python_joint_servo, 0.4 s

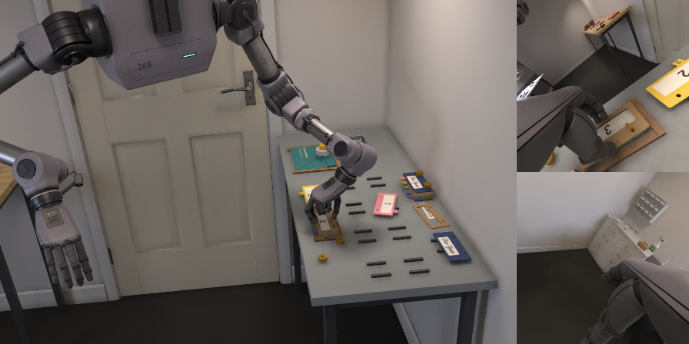R joints -49 58 135 5 -47 54, 304 -370 1028, 0 0 -100, 100 0 0, 96, tips 15 -12 123, 26 105 124, 5 106 125, -16 106 122, -40 102 103. L joints -12 27 92 60 -97 -118, 235 356 835, 0 0 -100, 47 88 0, 41, tips 15 -20 124, 23 -75 125, 5 -78 125, -12 -42 57, -28 -40 52. Torso joints 707. Base. Camera 1374 -513 1709, -78 45 -45, 53 84 -8
right.servo_j([-0.851, 1.006, 2.350, 0.085, -0.821, 0.947])
right.gripper.move(0.096)
right.move_thumb(0.015, -0.012, 0.123)
right.move_index(0.026, 0.105, 0.124)
right.move_middle(0.005, 0.106, 0.125)
right.move_ring(-0.016, 0.106, 0.122)
right.move_little(-0.040, 0.102, 0.103)
left.servo_j([-0.216, 0.478, 1.613, 1.048, -1.701, -2.058])
left.gripper.move(0.041)
left.move_thumb(0.015, -0.020, 0.124)
left.move_index(0.023, -0.075, 0.125)
left.move_middle(0.005, -0.078, 0.125)
left.move_ring(-0.012, -0.042, 0.057)
left.move_little(-0.028, -0.040, 0.052)
torso.move(0.707)
base.move(0.000, 0.000, 0.000)

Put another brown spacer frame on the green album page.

left.servo_j([-0.215, 0.476, 1.612, 1.044, -1.707, -2.065])
left.gripper.move(0.052)
left.move_thumb(0.015, -0.014, 0.124)
left.move_index(0.023, -0.080, 0.125)
left.move_middle(0.005, -0.080, 0.125)
left.move_ring(-0.011, -0.040, 0.066)
left.move_little(-0.027, -0.038, 0.059)
